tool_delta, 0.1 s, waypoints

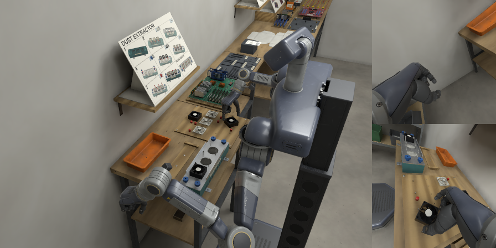R 241 1014 1440, 10 97 -22, -90 0 -43, 55, tips 15 -1 124, 15 94 125, 6 44 74, -10 40 66, -21 40 59. L -184 910 724, 0 100 -1, 89 -1 -45, 11, tips 15 -29 125, 15 -65 126, 7 -44 74, -10 -40 66, -21 -39 60. Base. Camera 1064, -1 59 80, 100 1 0

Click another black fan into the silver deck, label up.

R502499505500500499494t500505500i500496500m500500500l500500499 L499500500501500500499t501500500i500500500m500500500r500499499l501500500 B500500500
